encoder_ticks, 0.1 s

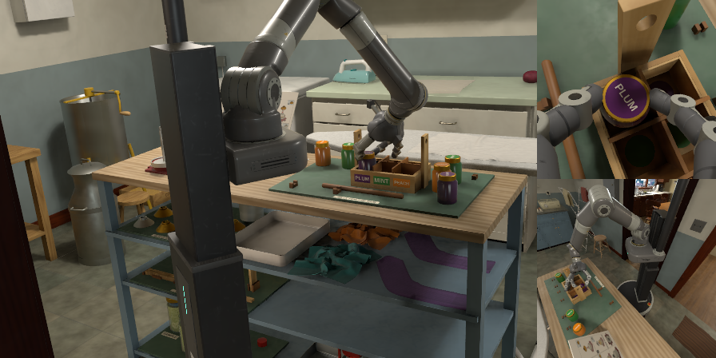R joints -38 52 -36 110 62 82 -86, 536 261 113, -9 67 -74, 99 15 2, 40, tips 0 -33 175, 30 95 176, 0 30 177, -30 95 176. Torso joints 881. Base. Camera -437 -1302 645, 35 88 -31, 92 -40 -8
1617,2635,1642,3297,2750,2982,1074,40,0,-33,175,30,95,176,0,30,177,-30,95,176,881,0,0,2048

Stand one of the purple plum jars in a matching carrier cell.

1620,2645,1648,3296,2761,2976,1067,25,0,-16,170,30,95,176,0,4,168,-30,94,176,881,0,0,2048
